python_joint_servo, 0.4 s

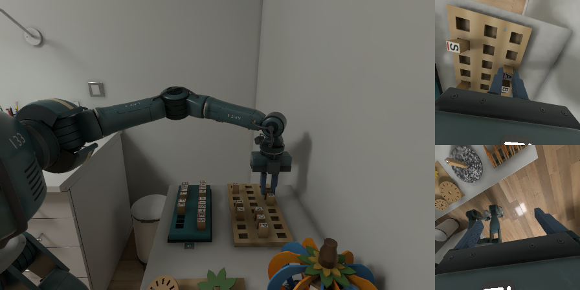R joints 163 57 -135 95 -55 108 -152, 373 -361 290, 0 0 -100, 0 -100 0, 110. L joints 105 46 -117 59 -73 82 -66, 572 410 29, 1 0 -100, 97 26 0, 19. Torso joints 264. Base. Camera 564 -266 432, -20 91 -36, 97 22 1
right.servo_j([2.842, 0.989, -2.361, 1.650, -0.952, 1.885, -2.646])
right.gripper.move(0.110)
left.servo_j([1.826, 0.800, -2.035, 1.022, -1.270, 1.425, -1.152])
left.gripper.move(0.019)
torso.move(0.264)
base.move(0.000, 0.000, 0.000)

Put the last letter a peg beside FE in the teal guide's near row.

left.servo_j([1.857, 0.800, -2.027, 1.020, -1.269, 1.463, -1.152])
left.gripper.move(0.010)
